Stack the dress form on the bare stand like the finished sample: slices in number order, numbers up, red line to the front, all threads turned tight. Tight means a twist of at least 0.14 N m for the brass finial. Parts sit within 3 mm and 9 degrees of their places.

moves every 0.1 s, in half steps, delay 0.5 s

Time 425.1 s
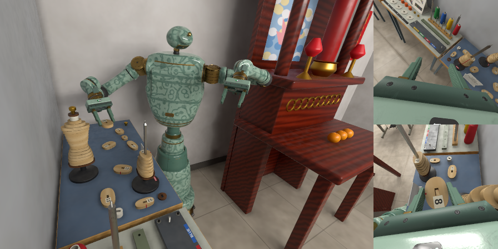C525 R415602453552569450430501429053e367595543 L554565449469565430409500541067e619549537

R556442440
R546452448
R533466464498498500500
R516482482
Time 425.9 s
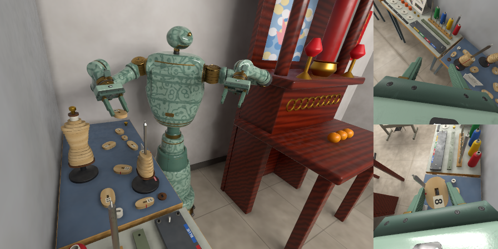C525 R438578429553570453434500425053e386578512 L554566449469564430409500541067e619549537

hold
hold
hold
hold
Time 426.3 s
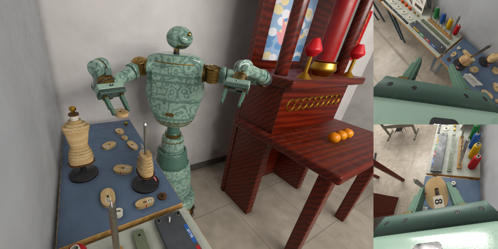C525 R439577429554570452434500425053e386578512 L554565449469564430409500541067e619549537

B500502499
B500507496
R500498500 B499514492
B499522487
B499529482
B499535478
B500541475
B500546473
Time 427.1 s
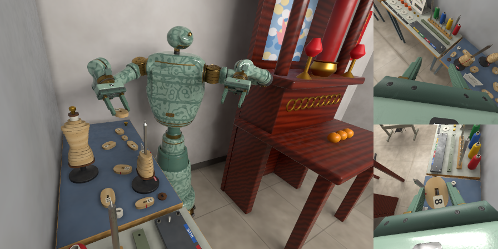C525 R439578429553570452433500426053e389578512 L555565448468565431409500542067e622549535

B499549471
B499550470
B499551469
B499550470
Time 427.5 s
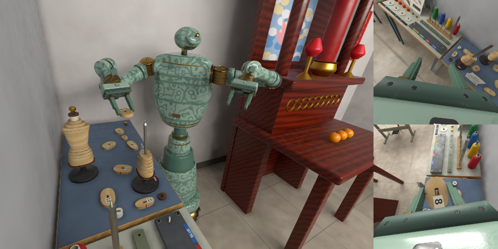C525 R445577430550570448428500430053e399578516 L561565442464564433412500548067e633549525

B500548471
B500545472
B499540476
B499535479
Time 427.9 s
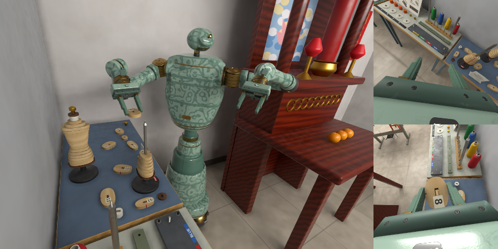C525 R453577430545570444422500437053e416578521 L570565432458564436417500555067e649549508

B499529483
B499522487
B500514492
B500506496
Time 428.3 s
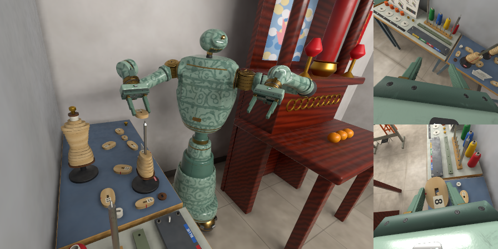C525 R461577430540570441417500444053e430578523 L577566422452565440422500562067e662549491

hold
hold
hold
hold
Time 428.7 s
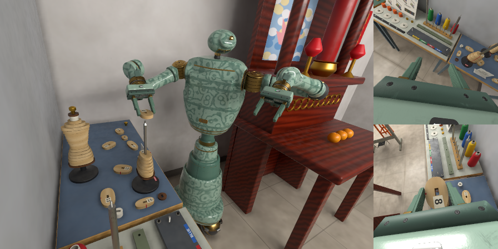C525 R465577430538570439415500447053e438578524 L581566417450564442424499565067e668549483

hold
hold
hold
hold
